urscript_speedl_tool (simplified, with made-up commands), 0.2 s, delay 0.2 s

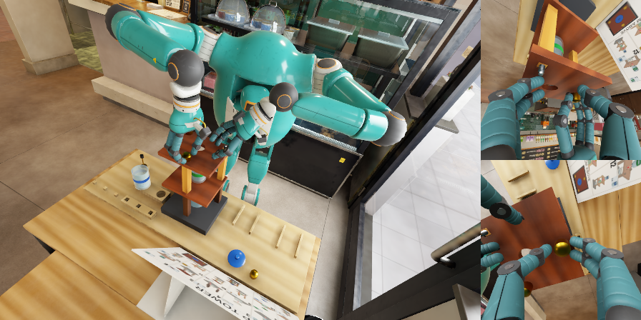R -83 419 466, 0 100 0, -68 0 -73, 27, tips 0 -23 146, 12 22 147, -12 21 147. L -6 417 508, -65 76 -4, 6 0 -100, 51, tips 0 34 145, 12 -33 147, -12 -33 147. Base. Camera 751, 10 67 74, 99 -15 0

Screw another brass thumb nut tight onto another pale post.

right: speedl(in_tool([-0.002, 0.003, 0.000, -0.01, 0.00, -2.01]), a=5)
right: rq_move(200)
right: set_thumb([0.000, 0.000, 0.000])
right: set_index([0.000, 0.000, 0.000])
right: set_middle([0.000, 0.000, 0.000])
left: speedl(in_tool([0.000, 0.000, 0.000, 0.00, 0.00, 0.00]), a=5)
left: rq_move(151)
left: set_thumb([0.000, 0.000, 0.000])
left: set_index([0.000, 0.000, 0.000])
left: set_middle([0.000, 0.000, 0.000])
set_base([0.000, 0.000, 0.00])
